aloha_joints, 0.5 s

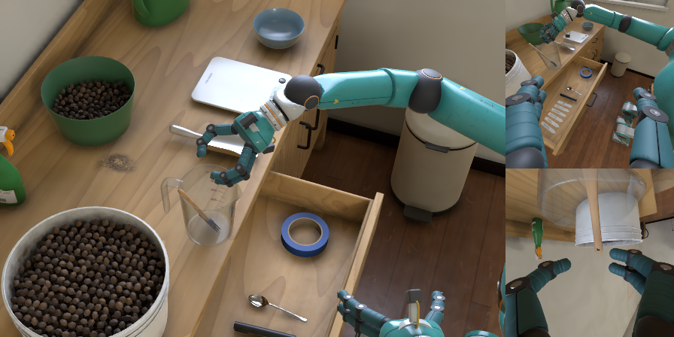R joints 114 49 -53 71 -93 43 84, 769 6 358, 59 69 -42, -76 64 -1, 52, tips 0 -35 134, 12 35 138, -12 35 138. L joints 34 88 61 119 -46 84 -98, 362 258 479, 38 -78 -50, -91 -42 -2, 126, tips 0 75 145, 12 -74 147, -12 -74 147. Torso joints 281. Camera 367 946 1540, 20 -62 -76, -94 -34 2
[0.601, 1.528, 1.063, 2.083, -0.805, 1.461, -1.711, 1.00, 0.000, 0.075, 0.145, 0.012, -0.074, 0.147, -0.012, -0.074, 0.147, 1.993, 0.864, -0.930, 1.248, -1.617, 0.743, 1.472, 0.42, 0.000, -0.035, 0.134, 0.012, 0.035, 0.138, -0.012, 0.035, 0.138, 0.281]

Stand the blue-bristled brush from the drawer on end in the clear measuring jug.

[0.601, 1.528, 1.063, 2.083, -0.805, 1.461, -1.711, 1.00, 0.000, 0.075, 0.145, 0.012, -0.074, 0.147, -0.012, -0.074, 0.147, 2.152, 0.970, -0.940, 1.269, -1.509, 1.102, 1.501, 1.00, 0.000, -0.073, 0.146, 0.012, 0.073, 0.147, -0.012, 0.073, 0.146, 0.281]
